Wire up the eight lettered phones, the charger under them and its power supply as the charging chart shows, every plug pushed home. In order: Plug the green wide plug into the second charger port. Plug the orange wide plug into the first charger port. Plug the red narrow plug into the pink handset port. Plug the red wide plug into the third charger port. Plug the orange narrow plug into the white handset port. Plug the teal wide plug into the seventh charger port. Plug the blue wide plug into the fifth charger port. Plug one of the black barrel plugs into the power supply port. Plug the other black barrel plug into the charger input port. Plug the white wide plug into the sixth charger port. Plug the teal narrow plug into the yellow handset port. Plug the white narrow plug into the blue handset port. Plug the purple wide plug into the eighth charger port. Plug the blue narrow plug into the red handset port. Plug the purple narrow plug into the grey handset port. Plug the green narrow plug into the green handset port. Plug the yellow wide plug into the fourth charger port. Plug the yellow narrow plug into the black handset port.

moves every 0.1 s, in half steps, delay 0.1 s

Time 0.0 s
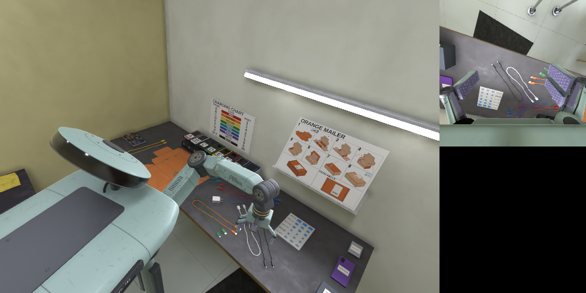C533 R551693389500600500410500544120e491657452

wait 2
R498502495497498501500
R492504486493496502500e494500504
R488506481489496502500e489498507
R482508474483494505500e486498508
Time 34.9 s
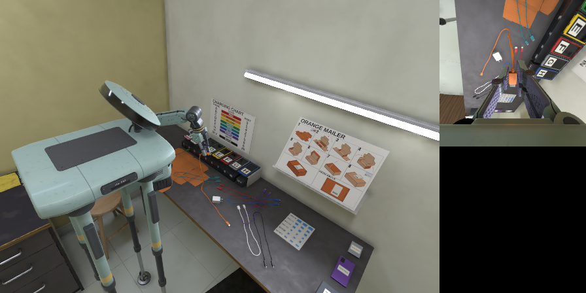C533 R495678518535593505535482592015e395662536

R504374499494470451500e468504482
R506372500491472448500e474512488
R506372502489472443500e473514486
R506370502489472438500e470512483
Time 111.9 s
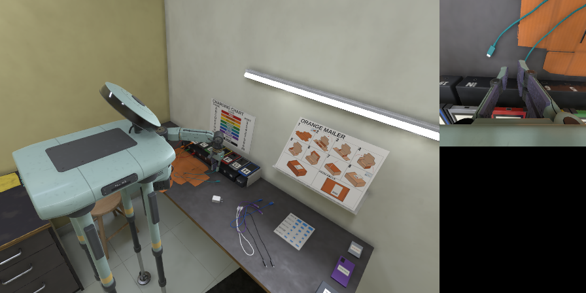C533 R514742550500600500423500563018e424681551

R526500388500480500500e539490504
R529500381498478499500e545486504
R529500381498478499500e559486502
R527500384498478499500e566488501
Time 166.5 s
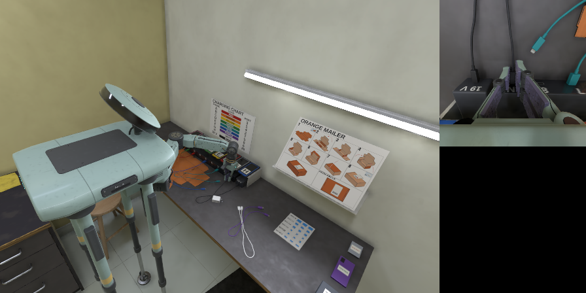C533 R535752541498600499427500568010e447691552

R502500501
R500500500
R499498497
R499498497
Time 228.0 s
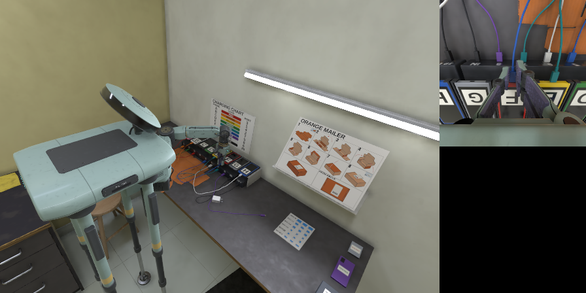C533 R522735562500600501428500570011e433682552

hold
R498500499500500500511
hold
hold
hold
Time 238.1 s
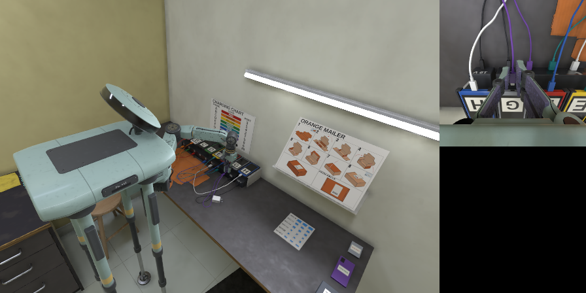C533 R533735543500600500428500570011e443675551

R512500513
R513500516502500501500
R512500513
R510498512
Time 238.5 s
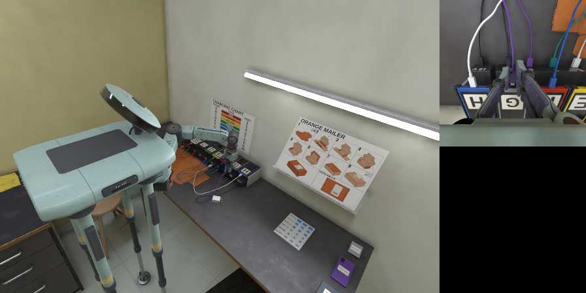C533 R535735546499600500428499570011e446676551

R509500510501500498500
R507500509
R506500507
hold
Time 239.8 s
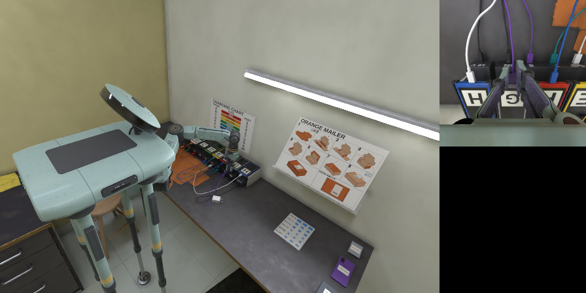C533 R537735547499600500428500570011e447676551

R498500499
R497500497
hold
hold
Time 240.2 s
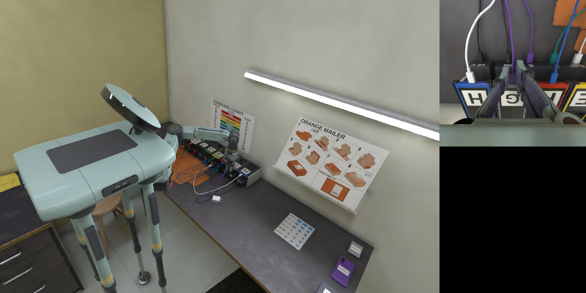C533 R537735547500600501428500569011e446676551

R499498497500500500511
hold
hold
hold
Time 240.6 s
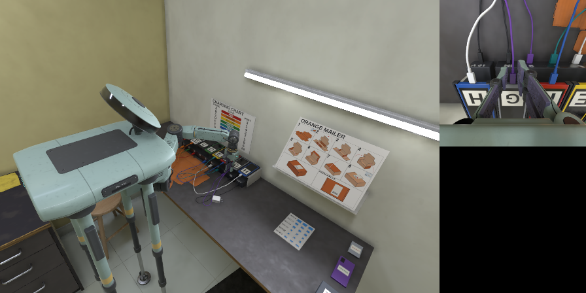C533 R536735547500600501428500569023e446676551

hold
R495496496e496490499
R491488490
R488468491500502500500
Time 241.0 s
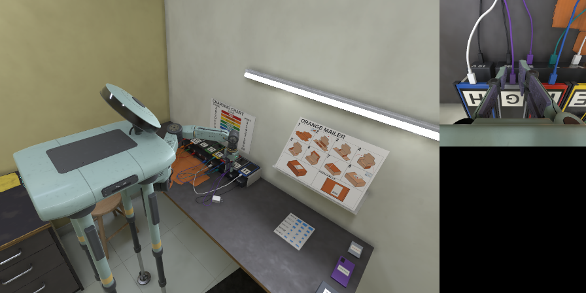C533 R535733546500600501428500569022e445675550

R485456499499504502500
R468466507499514502500
R447484510498528499500
R420496515498540499500e420504498
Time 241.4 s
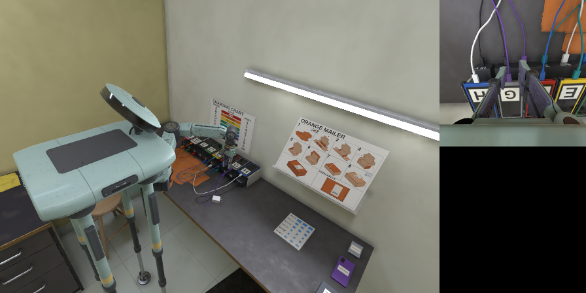C533 R528727546500600500436500577022e438673550

R399502520500550500500e400508493
R390504521500556500500e393520489
R383504523499560502500e387528482
R381504522499560502500e391526473
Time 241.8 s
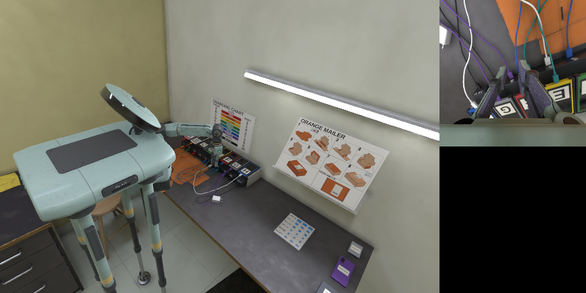C533 R505727551501600501473500596022e415677548

R381504522499560502500e392528465
R381504522499560502500e394528457
R381506522499560502500e400522448
R378504524499560502500e400500436
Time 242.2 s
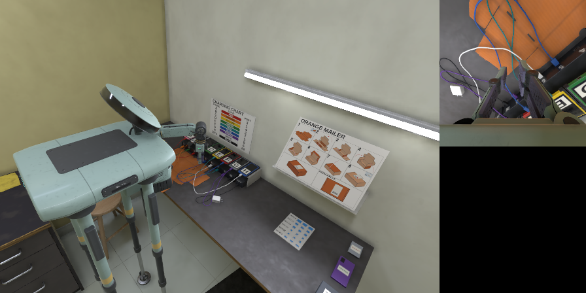C533 R479728556501600500517500598022e391682538

R379504522499560502500e410504433
R382504521499560502500e417504429
R383506523499560502500e424492423
R383504523502560501500e434502425
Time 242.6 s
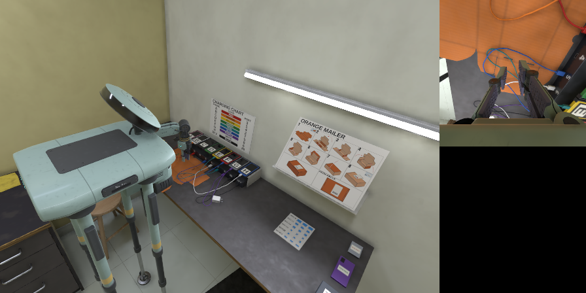C533 R453729561501600500559500581022e372682522

R384502521502560501500e444516431
R385504522499558502500e451496429
R394508521499554502500e461494437
R415524516501544503500e469514450
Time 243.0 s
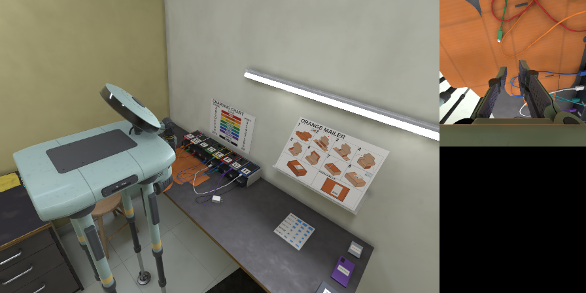C533 R428730566501600500587499549022e361683506

R441542510502532501500e481532470
R468548507499518502500e487530483
R488540504e494522493
R497530501e498516499
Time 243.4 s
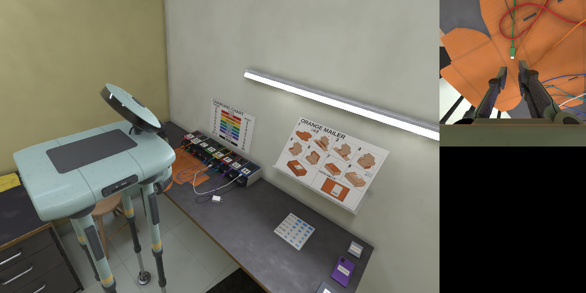C533 R419739567501600499594500535022e358690502

R500520500e497510497
R503514499e497506497
R502506501e501502503
hold
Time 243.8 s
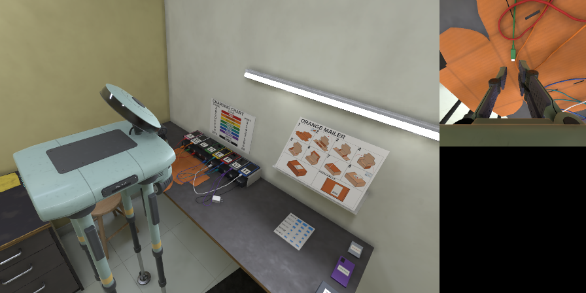C533 R420742567500600500594500535022e358691502

R500502500
hold
hold
R496508511501502498496
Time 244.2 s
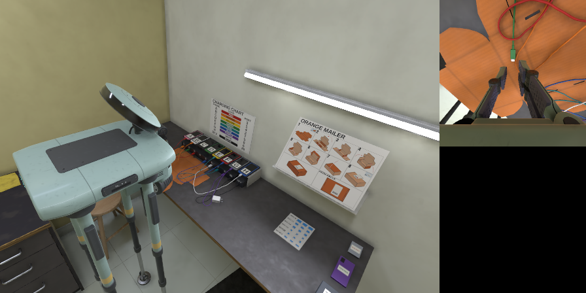C533 R419743567500600500594500535022e358691502

R492518523
R486532531500502500500
R486538533
R490538526e505512510
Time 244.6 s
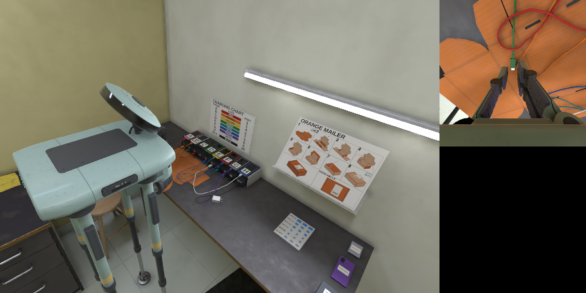C533 R417749573501600499594500534018e359695504

R495534513
R498526506
R500518500
R500510500
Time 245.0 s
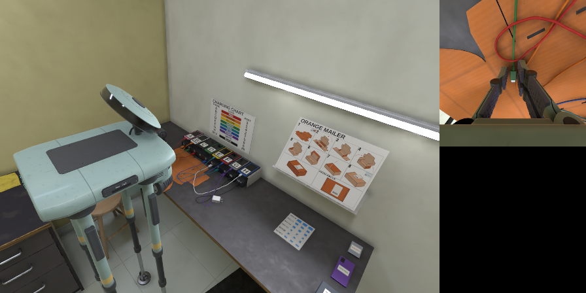C533 R416755575501600500594500533018e359697505

hold
hold
R500502500500502500481
hold
R500502500500500500500
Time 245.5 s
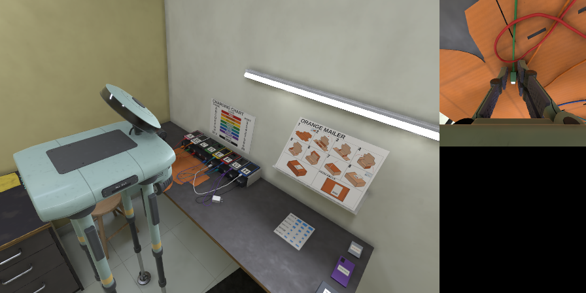C533 R416755575501600500594500533016e359697505

hold
hold
hold
hold
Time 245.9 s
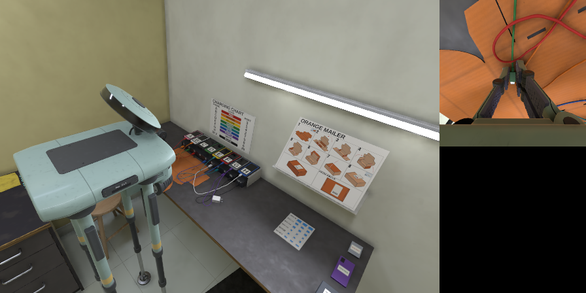C533 R416755575501600500594499533012e359698505

hold
R508498490
R517494476
R531488456
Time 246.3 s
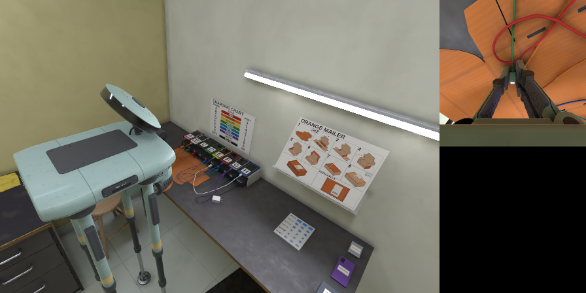C533 R418755574500600500594500533011e359697504

R546482438e492492486
R553480430500496500500e496486492
R558480430500488500500e500486500
R562484440498468499500e505488517
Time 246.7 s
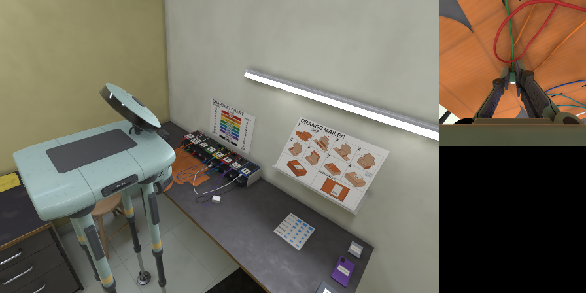C533 R428751560500600501594499535011e358695502

R565486456498448499500e518488532
R563488472498434499500e520490539
R557492483499428497500e527488542
R556494486499426497500e529488543
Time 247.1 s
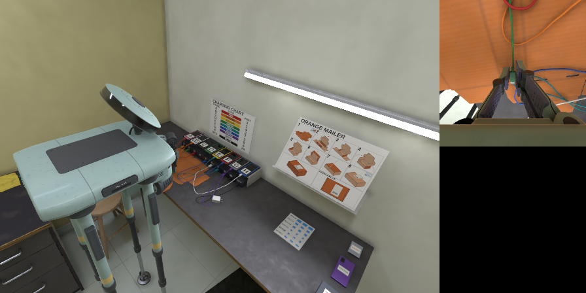C533 R441748551500600501572500570011e362692510

R556494486498426499500e527486542
R556494486500424500500e533482544
R556494486500426500500e532482541
R553488490501430498500
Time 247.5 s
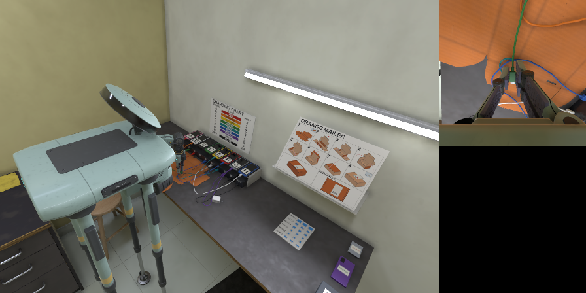C533 R454747548499600500523500597011e369688520

R546480489501436498500
R533456491500456500500
R520436499498474499500
R517434517498480499500e517458511
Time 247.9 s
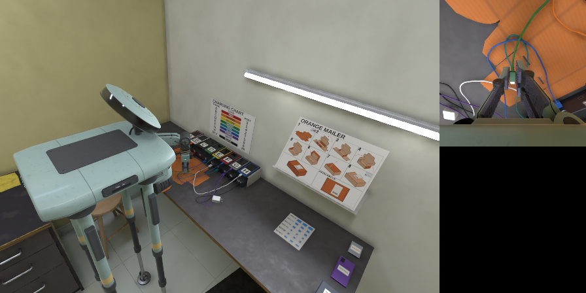C533 R463739546500600501483499599011e375683525

R523446536500480500500
R536468564500470500500
R547490586500460500500
R553500598500454500500e568486548
